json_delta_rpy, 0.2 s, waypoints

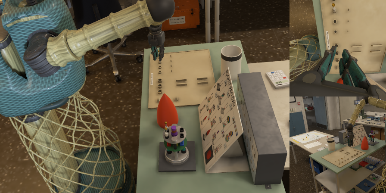R 578 132 186, -1 -1 -100, 87 -49 0, 21. Base. Camera 419 -1478 1349, 2 74 -67, 98 -14 -13

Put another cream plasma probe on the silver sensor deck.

{"arm": {"position": {"x": 7.7, "y": 52.3, "z": -16.1}, "rotation": {"roll": 0.3, "pitch": -0.4, "yaw": 1.5}}, "base": {"forward": 0.0, "left": 0.3, "turn_left": 0.0}}
